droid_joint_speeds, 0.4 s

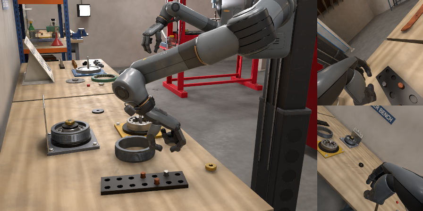R joints -35 48 45 134 79 -79 -15, 356 -467 267, 0 -1 -100, 95 33 0, 17, tips 17 30 124, 25 63 125, 6 63 125, -13 40 67. L joints 53 68 -75 102 101 -96 -142, 420 310 82, -1 -2 -100, 100 -8 -1, 9, tips 17 -28 108, 26 -64 109, 6 -43 75, -13 -41 67. Torso joints 786. Camera 574 1158 492, -15 -94 -30, -99 15 0

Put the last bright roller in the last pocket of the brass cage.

[0.00, 0.00, 0.00, 0.01, 0.00, 0.00, 0.00, 0.83, 0.000, 0.000, 0.000, 0.000, 0.000, 0.000, 0.000, 0.000, 0.000, 0.000, 0.000, 0.000, -0.10, -0.11, -0.05, -0.20, -0.12, 0.10, -0.10, 0.90, 0.000, 0.000, 0.000, 0.000, 0.000, 0.000, 0.000, 0.000, 0.000, 0.000, 0.000, 0.000, 0.000]
